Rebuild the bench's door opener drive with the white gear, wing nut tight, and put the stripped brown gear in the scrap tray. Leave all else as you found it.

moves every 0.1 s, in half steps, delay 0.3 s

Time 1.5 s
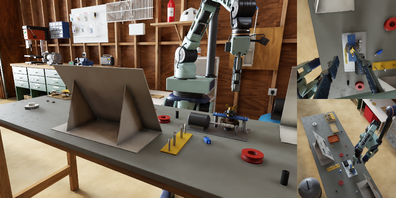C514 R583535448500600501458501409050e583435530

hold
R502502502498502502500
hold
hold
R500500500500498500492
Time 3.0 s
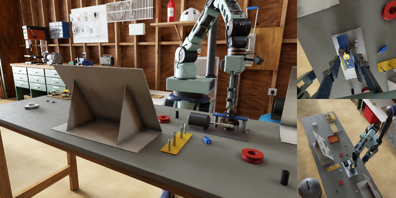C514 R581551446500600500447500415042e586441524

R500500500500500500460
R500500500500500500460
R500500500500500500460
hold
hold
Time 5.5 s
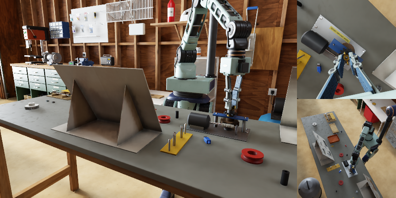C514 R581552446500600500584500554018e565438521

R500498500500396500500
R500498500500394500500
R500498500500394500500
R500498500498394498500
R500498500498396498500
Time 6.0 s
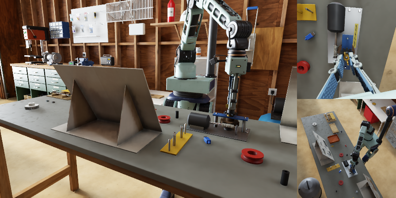C514 R581552446500600500501500600018e558439519

R500498498500396500500
R500498498500396500500
R500498498498394500500
R500498498498396500500e476506497
R500498498498394500500
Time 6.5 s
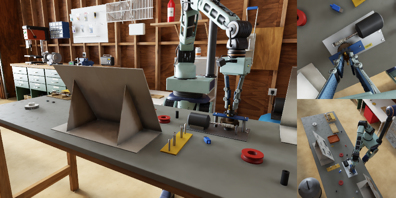C514 R581552446500600501417500556018e550441517

R500496498498400498500
R500496498500440498500
R500496498500480500500
hold
R502496498498500500500
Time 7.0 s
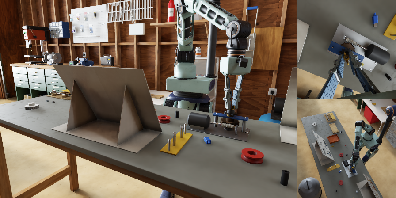C514 R581552446500600500403500474018e543444516

hold
R502496498498502500533
hold
hold
R500502502
hold
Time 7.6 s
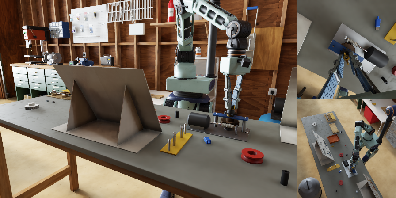C514 R581551446500600500404500473026e543444516

hold
R500500500500508500500
R500500500502546500500
R500500500502588500500
R500502500500606500500
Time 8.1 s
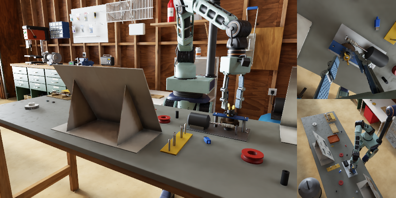C514 R581551446500600500403500474051e544443516

R500502500500610500500
R500500500500610500500
R500500500500610500500
R500500500500610500500
R500500500500612500500
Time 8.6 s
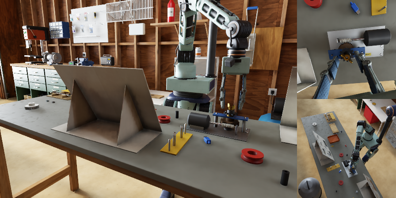C514 R581551446500600500417500556051e551441518

R500500500502612500500
R500498500502610500500
R500498500500610500500
R500500502500612500500
R500502502500610500500
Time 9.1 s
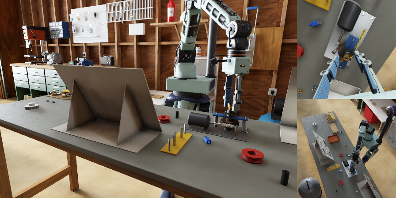C514 R581551446500600500507500600051e559439519

R500502498500608500500
R500500498500610500500
R500500500502612500500
R500500500502610500500
R500500500500610500500
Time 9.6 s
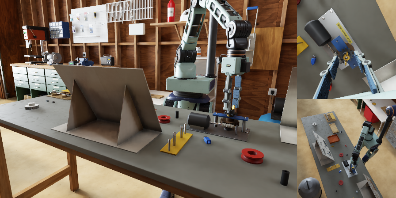C514 R581551446500600500590500544051e567438521

R500500500500612500500e535500508
R500500502500612500500
R500500500500612500500
R498500500502610500500
R500500500502610500500
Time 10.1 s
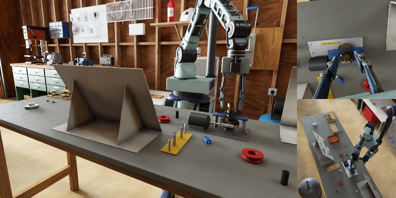C514 R581551446501600500583499444051e575438522

R500502500500610500500
R500500502500610502500
R500500500500610502500
R500500500500612500500
R500502500500610500500
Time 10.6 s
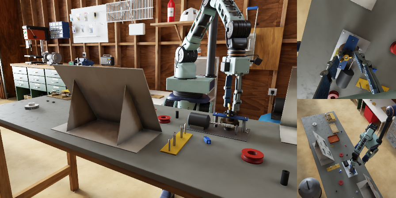C514 R581551446501600500494500400051e583439523

R500500500502612500500
R500500500502604500460
R500500500500564500460
R500500500500524500460
R500500500500504500460
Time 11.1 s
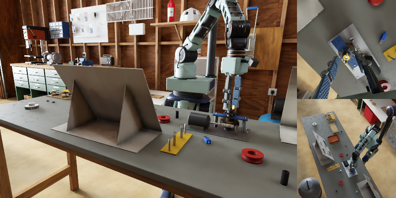C514 R581551446500600500411501455051e591442524

R498500500500498500468
hold
hold
hold
hold
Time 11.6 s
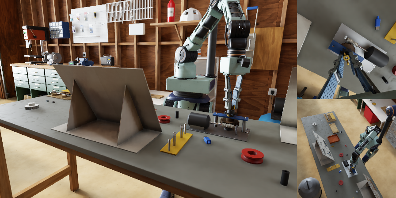C514 R581551446501600500404501473018e591443524

hold
R498500500500454502500
R498500500500408502500
R498500500500390500500
R498500500498390500500
R498500500498388500500
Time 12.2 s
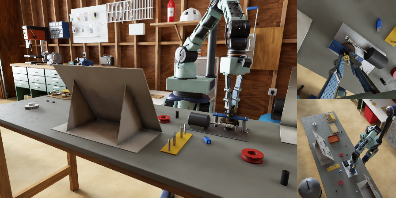C514 R581551446500600500413500451018e589442524

R498500500500388500500e474494497
R498500500500390500500
R498500500500390500500
R498500500500388500500
R500500500500386500500
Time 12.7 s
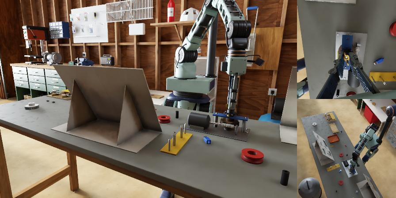C514 R581551446500600500498500400018e581439523

R500500500500388500500
R500498500500388500500
R500498500500390500500
R500498500500390500500
R500498500500386500500
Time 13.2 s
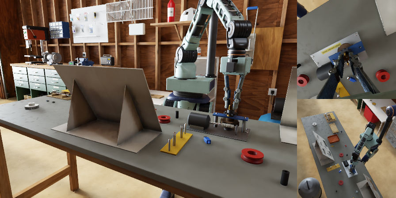C514 R581551446500600500586500449018e573438522

R500498500500386500500
R500498498500388500500
R500498498500388500500
R500498500500390500500
R500498500500388498500
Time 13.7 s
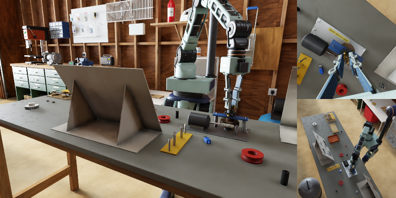C514 R581551446500600500587500549018e565438521

R500498500500390498500e476502495
R500498500500388500500
R500498500498388500500
R500498500498390500500
R500498500500390500500
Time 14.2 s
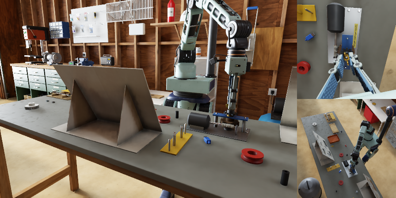C514 R581551446500600500502500600018e558439519

R500498500500386500500
R500498500500388498500
R500498500500390498500
R500498500498390500500
R502498500498396500500
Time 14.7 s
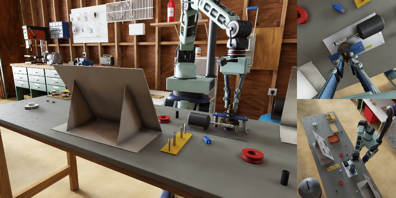C514 R581551446500600500414500551018e549441517

R500498498500436498500
hold
hold
hold
R500498500500500500533
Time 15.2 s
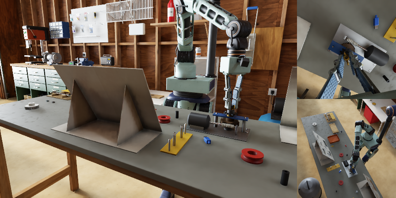C514 R581551446500600500404500473018e543444516

hold
hold
R502500500
hold
hold
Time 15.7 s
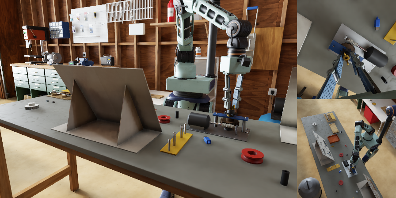C514 R581551446500600500404500473038e543444516

R500502500500526500500
R500502500500570500500
R500500502500600500500
R500498502500612500500
R500500500500612500500
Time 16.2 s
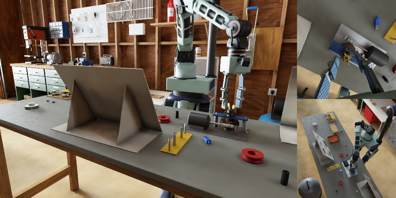C514 R581551446500600500401500487051e545443516

R500500500500610500500
R498500500502612500500
R500498500502610500500
R500500500500610500500
R500500500500612500500
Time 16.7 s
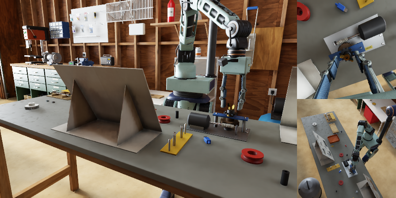C514 R581551446500600500438500579051e553440518

R500500500500612500500
R500500498502610500500
R500500500502612500500
R500500500500612500500
R500502502500610500500
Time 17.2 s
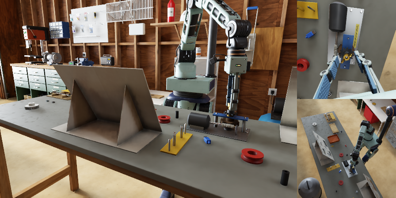C514 R581551446501600500537500593051e561438520

R500500500502610500500e536500506
R500500500502612500500
R502500500500612500500
R500500500500610500500
R498500500500610500500
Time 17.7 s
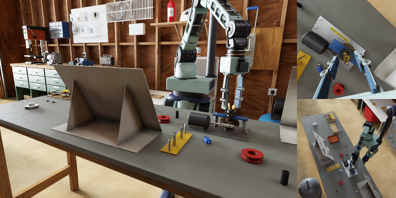C514 R581551446501600500599499514051e570438521

R500500500502610500500
R500500500502612500500
R500500500500610502500
R500502502500610502500
R500502500500610500500
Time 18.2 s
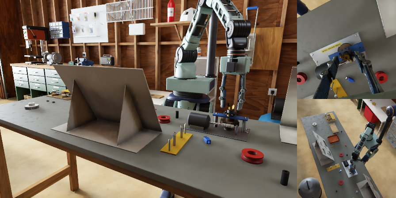C514 R581551446501600500562500421051e577438523

R498500500500610500500
R498500500500612500500
R500500500500612500500
R500502500500610500500
R500500500502612500500
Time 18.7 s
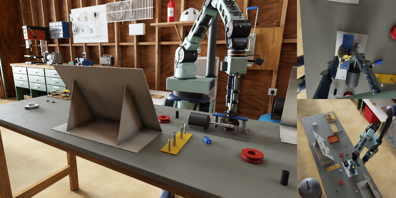C514 R581551446500600500463500407051e585440524

R500500500502586500460
R500500498500540500460
R500500500500510500460
R500500502500500500460
R500500500500500500466
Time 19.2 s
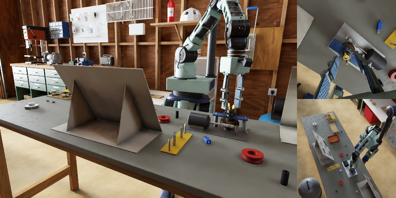C514 R581551446501600500404501472049e591443524

R500500500
hold
hold
hold
hold
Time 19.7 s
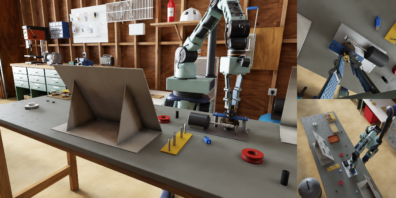C514 R581551446501600500404501473018e591443524

R498500500500452502500
R498500500498406502500
R498500500498390500500e474490499
R500500500500390500500
R500498500500386500500
R500498500500390500500
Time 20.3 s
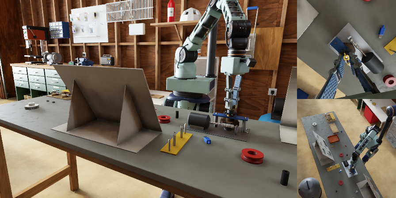C514 R581551446500600500424500435018e587441524

R500498500500388500500
R500498500500388498500
R500498500500390498500
R500498500500388500500
R500498500500390500500
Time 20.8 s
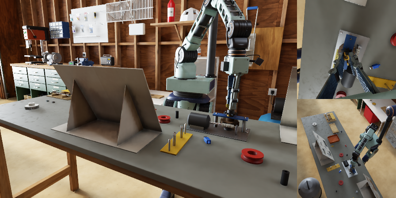C514 R581551446500600500519500402018e579439523

R500498500500390498500
R500498500500388498500
R500498500500388500500
R500498500500390500500
R500498500500388498500
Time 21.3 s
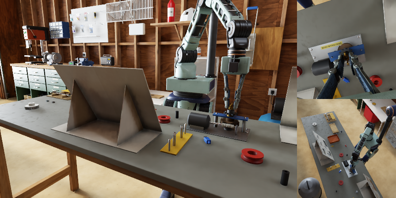C514 R581551446500600500595500468018e571438522

R500498500500388498500
R500498500498388500500
R500498500498390500500e478500498
R500498500500388500500
R500498500500388500500
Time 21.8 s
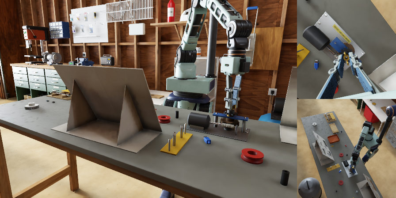C514 R581551446500600500576500566018e563438520

R500498500500388500500
R500498500500390500500
R500498500500390498500
R500498500500390498500
R500498498498388500500
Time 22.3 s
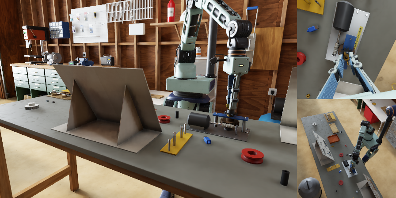C514 R581551446500600500481500598018e556439519

R500496498498388500500
R500496498500390500500
R500496498500388498500
R500496498498398498500
R500496498498434498500
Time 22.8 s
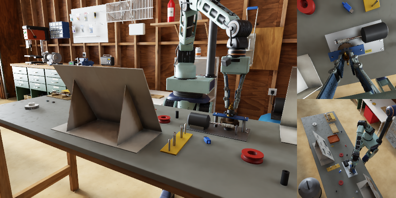C514 R581551446500600500405500533018e547442517

R500496498498474500500
hold
hold
R500496498500502500533
hold
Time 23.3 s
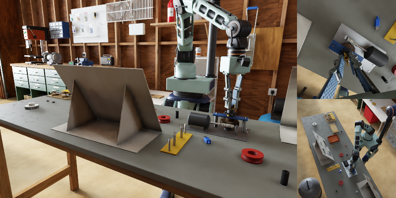C514 R581551446500600500404500472018e543444516

hold
hold
R502502502
hold
R500500500500508500500
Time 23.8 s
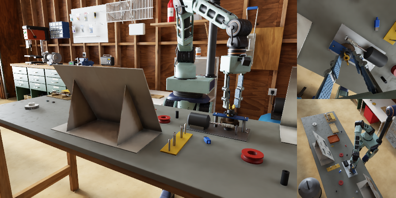C514 R581550446500600500404500473051e543444516

R500500500500546500500
R500500500500588500500
R500500500500608500500
R500500500500612500500
R500500500500612500500e537486510
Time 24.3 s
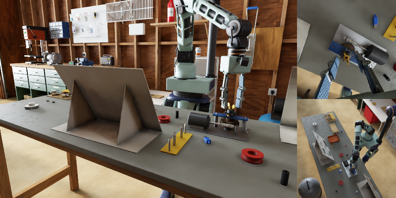C514 R581551446500600500400500496051e546443517

R500500500500612500500
R500500500500610500500
R500500500500608500500
R500500500500610500500
R500500500502610500500
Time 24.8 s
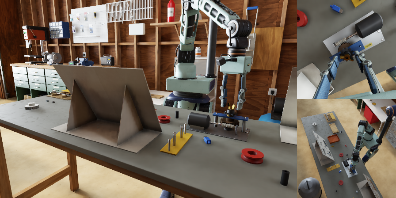C514 R581551446500600500447500585051e555439519

R500500500502612500500
R500500500500612500500
R500500502500612500500
R500500502500614500500
R500500498500610500500
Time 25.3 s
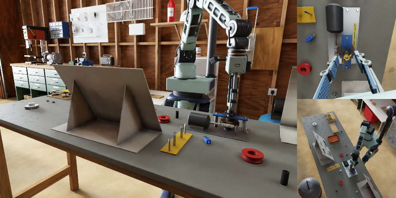C514 R581551446500600500546500589051e562438520

R500500500500612500500
R500500500502610500500
R500500500502610500500
R500500500500610500500
R498500500500610500500
